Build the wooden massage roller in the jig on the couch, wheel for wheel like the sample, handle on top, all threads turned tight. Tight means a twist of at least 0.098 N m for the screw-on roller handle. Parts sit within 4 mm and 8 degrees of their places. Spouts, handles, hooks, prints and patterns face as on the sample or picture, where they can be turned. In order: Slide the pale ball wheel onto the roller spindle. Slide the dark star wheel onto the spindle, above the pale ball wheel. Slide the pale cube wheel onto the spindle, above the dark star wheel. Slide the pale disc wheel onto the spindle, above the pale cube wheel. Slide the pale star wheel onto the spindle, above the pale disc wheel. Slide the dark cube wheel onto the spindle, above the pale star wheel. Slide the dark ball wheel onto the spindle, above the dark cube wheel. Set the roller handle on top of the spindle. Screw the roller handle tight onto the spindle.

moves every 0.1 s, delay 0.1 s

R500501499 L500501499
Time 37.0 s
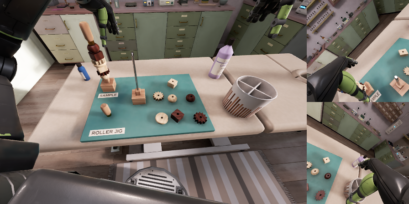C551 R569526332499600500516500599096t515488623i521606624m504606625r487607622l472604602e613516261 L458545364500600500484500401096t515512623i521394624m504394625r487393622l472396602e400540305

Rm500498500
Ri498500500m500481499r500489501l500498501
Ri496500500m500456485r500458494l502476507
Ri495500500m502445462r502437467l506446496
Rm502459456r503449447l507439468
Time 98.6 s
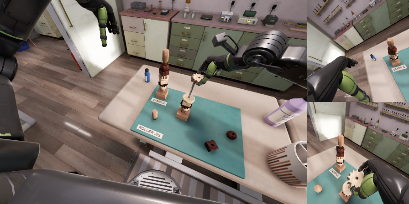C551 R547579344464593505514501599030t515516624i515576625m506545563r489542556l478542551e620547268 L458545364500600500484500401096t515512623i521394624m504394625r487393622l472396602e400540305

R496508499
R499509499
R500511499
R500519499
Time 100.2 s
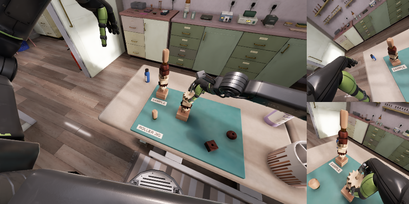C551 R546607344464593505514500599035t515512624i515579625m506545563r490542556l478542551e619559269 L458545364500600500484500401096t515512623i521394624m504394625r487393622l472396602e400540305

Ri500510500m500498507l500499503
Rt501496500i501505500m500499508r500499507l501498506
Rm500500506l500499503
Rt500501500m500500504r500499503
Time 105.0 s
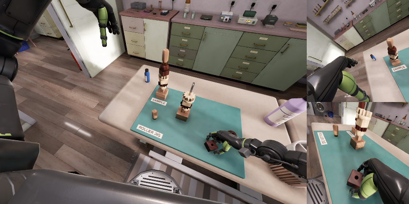C551 R575648296464593491477500597037t515511624i515583625m506544575r490540566l478539560e633563225 L458545364499600500484500401096t515512623i521394624m504394625r487393622l472396602e400540305

Rt500505500i500495500
hold
Rt500505500i500495500
Rt500504500i500495500
Rt500503500i500495500
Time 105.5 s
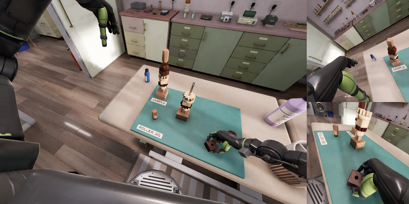C551 R575648296464593491477500597029t515516624i515577625m506544575r490540566l478539560e632563225 L458545364499600500484500401096t515512623i521394624m504394625r487393622l472396602e400540305

Rt500503500i500495500
Rt500499500i500499500
Rt501508499i501493499m500500498r500500499l501500499
Rt501516497i501485497m500500497r500500497l501500497
Rt501522495i502480495m500500497
Rt501520496m500500497r500500497l501500497
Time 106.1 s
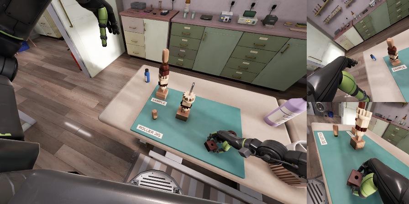C551 R575648296464593491477500597024t515519624i515573625m506544572r490540563l479539557e632563225 L458545364499600500484500401096t515512623i521394624m504394625r487393622l472396602e400540305

Rt502522496i503478495m500500497r500500497l501500497
Rm500500497
Rm500500497r500500497l500500498
Rm500500497r500500497l500500498
R499499500
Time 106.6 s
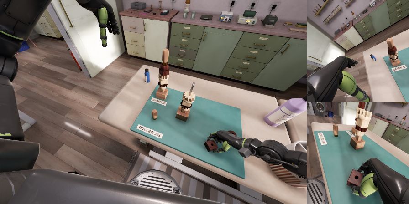C551 R575648296464593491477500597024t515519624i515573625m506544568r490540560l479539554e633563225 L458545364499600500484500401096t515512623i521394624m504394625r487393622l472396602e400540305

R500496500500501500500m500500497r500501498l500501498
R499486500500503500500
R499472500500506500500
R497460504501509500500m500501498r499501499l500501499
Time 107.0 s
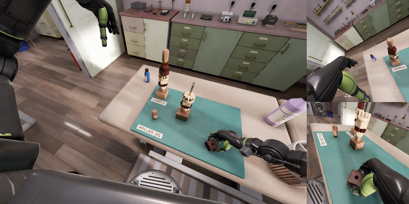C551 R575644296463593492480500598024t515519624i515573625m506544565r491540557l479540552e633561221 L458545364499600500484500401096t515512623i521394624m504394625r487393622l472396602e400540305

R494454510500510500500
R491453517500511500500
R488456523500511500500r500502499l500501499
R486459528500511500500
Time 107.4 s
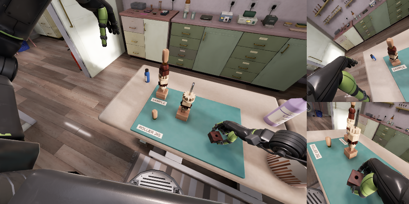C551 R572624302463593499495500600025t515519624i515573625m506545563r490541557l478541552e633558220 L458545364499600500484500401096t515512623i521394624m504394625r487393622l472396602e400540306

R485460531500511500500e501498531
R485460531500511500500e500495536
R484460531500511500500
R484461530500511500500
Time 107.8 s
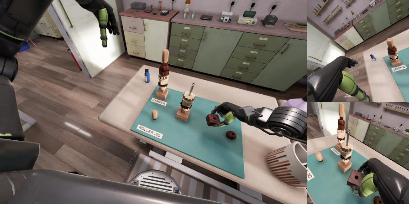C551 R566607315463593504512500599025t515519624i515573625m506545563r490543556l478542551e632557234 L458545364499600500484500401096t515512623i521394624m504394625r487393622l472396602e400540305

R484460530501511500500
R485461531501511500500
R485461531500511500500
R486465527500510500500
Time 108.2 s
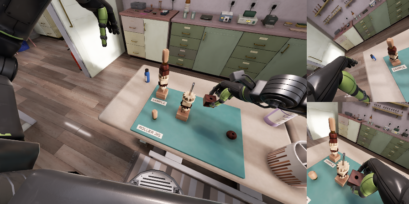C551 R560589329464593511528500596025t515519624i515573625m506545563r490543556l478542551e628553253 L458545364499600500484500401096t515512623i521394624m504394625r487393622l472396602e400540305

R488471522500508500500e485481531
R492479516500506500500
R495485510501504500500
R497492505501502500500
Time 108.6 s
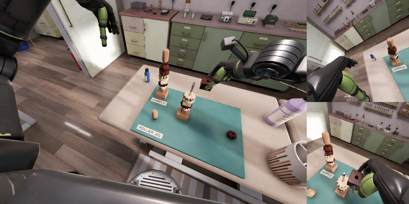C551 R556578338466593514538500592025t515519624i515573625m506545563r490543556l478542551e623547262 L458545364500600500484500401096t515512623i521394624m504394625r487393622l472396602e400540305

R499497502
R500500501
R500500500
hold
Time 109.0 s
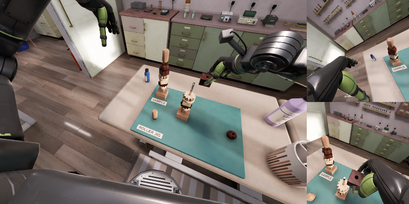C551 R555576340466593515539500592025t515519624i515573625m506545563r490543556l478542551e622546264 L458545364500600500484500401096t515512623i521394624m504394625r487393622l472396602e400540305

hold
hold
R500501498
hold
R501501498
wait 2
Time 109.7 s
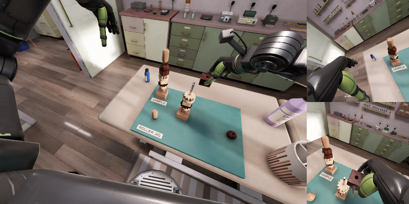C551 R556576340466593515539500592025t515519624i515573625m506545563r490543556l478542551e623546263 L458545364500600500484500401096t515512623i521394624m504394625r487393622l472396602e400540305

hold
R496501500
R491501502500501500500
R483501506
R476502509
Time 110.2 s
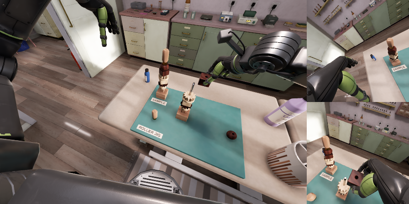C551 R553576341466593515540500592025t515519624i515573625m506545563r490543556l478542551e620546267 L458545364499600500484500401096t515512623i521394624m504394625r487393622l472396602e400540305

R479504508t501521495
R488506504
R495508500
R499510499
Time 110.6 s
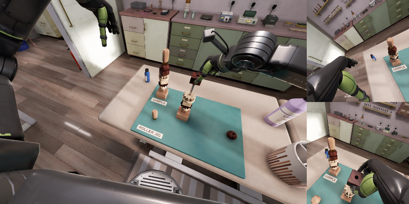C551 R546578344466593515540500592025t515519624i515573625m506545563r490543556l478542551e617546272 L458545364500600500484500401096t515512623i521394624m504394625r487393622l472396602e400540305

R501513499
R501518499
R500529499
R500537499
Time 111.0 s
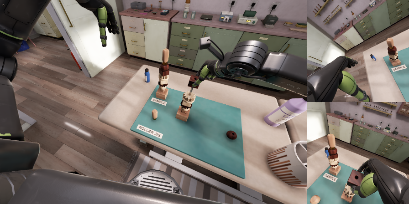C551 R546584344466593515540500592025t515519624i515573625m506545563r490543556l478542551e617550272 L458545364500600500484500401096t515512623i521394624m504394625r487393622l472396602e400540305

R501536499
R501528499
R500518498
R500510498t501516497i502484497
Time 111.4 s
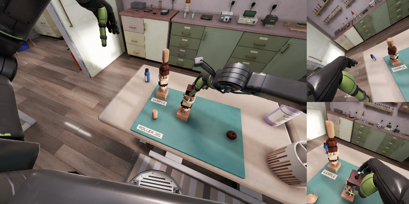C551 R546598344466593515540500592025t515519624i515573625m506545563r490543556l478542551e617556272 L458545364500600500484500401096t515512623i521394624m504394625r487393622l472396602e400540305

R500504499t500506499i500494499
Rt500499500i500501500
Rt500497500i500503500
Rt500495500i500505500
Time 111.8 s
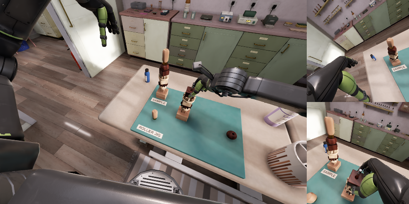C551 R546599344466593515540500592028t515517624i515576626m506545563r490543556l478542551e617557272 L458545364500600500484500401096t515512623i521394624m504394625r487393622l472396602e400540305

Rt500494500i500506500m500499505r500500503l500498504
Rt500496500m500498507r500499504l500499503
Ri500502500m500498507r500498507l501498506
Rm500500506r500499504l501500503
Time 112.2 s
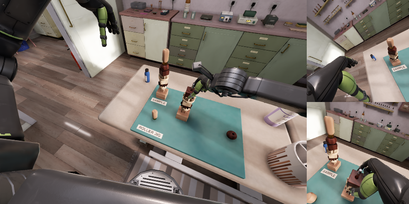C551 R546599344466593515540500592035t514512624i515581626m506543569r490542560l478540555e617557272 L458545364500600500484500401096t515512623i521394624m504394625r487393622l472396602e400540305

Rm500501504r500501503l500500503
Rt500501500m500501503r500500502l500500502
hold
hold
R503500498t500495500i500505500r500499501l500500501
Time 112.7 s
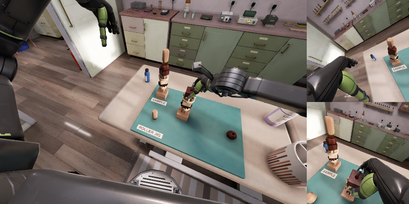C551 R546599344466593515540500592035t514513624i515581626m506543574r490541564l478540558e617557272 L458545364500600500484500401096t515512623i521394624m504394625r487393622l472396602e400540305

R508498495r500499501
R520495490r500499501
R531494485r500500501l501499501
R540500481e522495461
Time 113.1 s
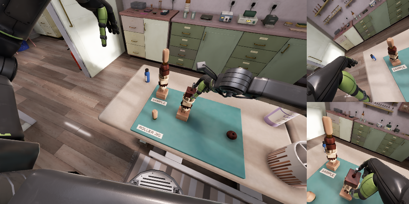C551 R552598341466593515540500592042t514508624i515586626m506544574r490540565l478540559e623556264 L458545364500600500484500401096t515512623i521394624m504394625r487393622l472396602e400540305

R544509477e522497454
R543519476
R541526476
R539529477
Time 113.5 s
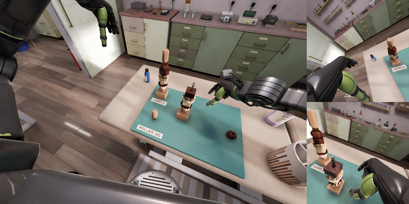C551 R570603332466593515540500592042t515508624i515586626m506544574r490540566l479539560e630557244 L458545364500600500484500401096t515512623i521394624m504394625r487393622l472396602e400540305

R538530477
R538530476
R539530476
R539530476
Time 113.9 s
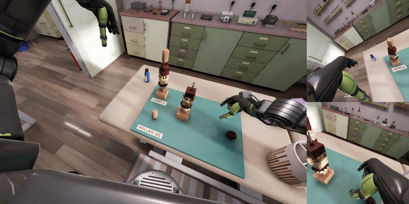C551 R586615322466593515540500592042t515508624i515586626m506544574r490540566l479539560e633558226 L458545364500600500484500401096t515512623i521394624m504394625r487393622l472396602e400540305

R538529477
R536530477
R533531479
R524532485
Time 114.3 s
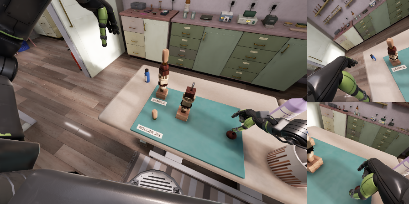C551 R603628313466593515540500592042t515508624i515586626m506544574r490540566l479539560e632557215 L458545364499600500484500401096t515512623i521394624m504394625r487393622l472396602e400540305

R514530491
R505523496
R500515498
R498508499
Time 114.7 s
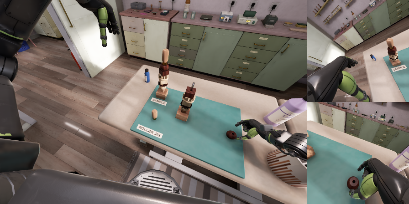C551 R609639309466593515540500592042t515508624i515586626m506544574r490540566l479539560e632558216 L458545364499600500484500401096t515512623i521394624m504394625r487393622l472396602e400540305

R499504499
R499502499
hold
hold
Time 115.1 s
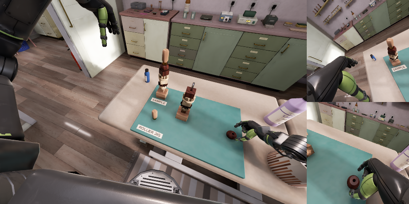C551 R609640309466593515540500592042t515508624i515586626m506544574r490540566l479539560e632558217 L458545364499600500484500401096t515512623i521394624m504394625r487393622l472396602e400540305

R499501500
hold
R499503500
R499505500
R498512501499500500500
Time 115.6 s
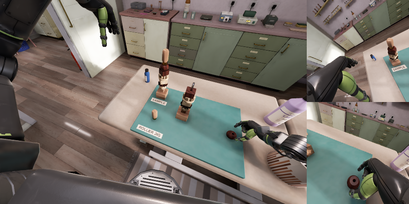C551 R609641310466593515540500592042t515508624i515586626m506544574r490540566l479539560e632558218 L458545364499600500484500401096t515512623i521394624m504394625r487393622l472396602e400540305

R498517501
R498519500
R499518500
R499512499
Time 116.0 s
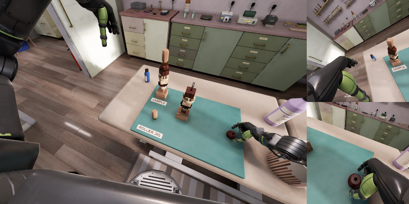C551 R608647310466593514540501592042t515508624i515586626m506544574r490540566l479539560e633561222 L458545364499600500484500401096t515512623i521394624m504394625r487393622l472396602e400540305

R499506499
hold
hold
hold
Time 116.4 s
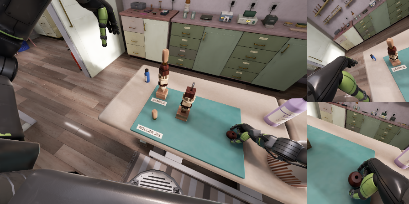C551 R608649310466593514540501592042t515508624i515586626m506544574r490540566l479539560e633561222 L458545364499600500484500401096t515512623i521394624m504394625r487393622l472396602e400540305

Rt500505500i500496500
hold
Ri500496500
Rt500504500i500495500
Ri500495500
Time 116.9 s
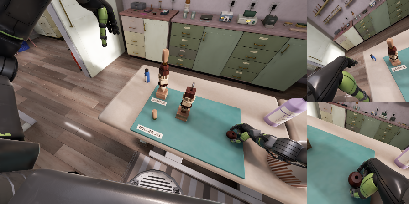C551 R608649310466593514540501592036t515512624i515582626m506544574r490540566l479539560e633561222 L458545364499600500484500401096t515512623i521394624m504394625r487393622l472396602e400540305

Rt500503500i500495500
Rt500504500i500495500
Rt501504500i500494500
Ri501496500
Rt501512499i501488498m500500498r500500498l500500498
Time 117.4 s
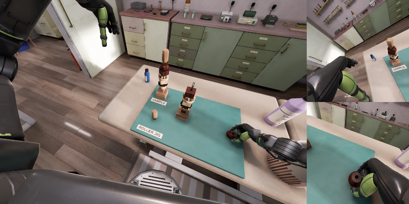C551 R608649310466593514540501592030t515515625i515576626m506544574r490540566l479539560e633561222 L458545364499600500484500401096t515512623i521394624m504394625r487393622l472396602e400540305

Rt501520496i502481495m500500497r500500497
Rt501522496i502479495m500500497l501500497
Rt502524495i503478495m500500497r500500497
Rm500500497r500500497l501501497
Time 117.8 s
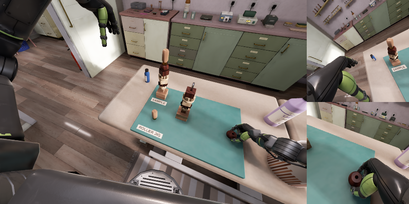C551 R608649310466593514540501592028t514516624i515574625m507544571r490540563l479539557e633561222 L458545364499600500484500401096t515512623i521394624m504394625r487393622l472396602e400540305

Rm500500497
Rt502523495m500500497r500500497l500500498
Rm500500497l500500498
Ri502477494m500500497r500501497l500500498
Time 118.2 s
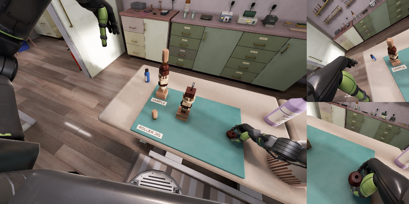C551 R608649310466593514540501592027t515517624i515575625m507544567r490540560l479539554e633561222 L458545364499600500484500401096t515512623i521394624m504394625r487393622l472396602e400540305

hold
R497502500m500501498l500501498
Rm500501498r499501499
R498501499
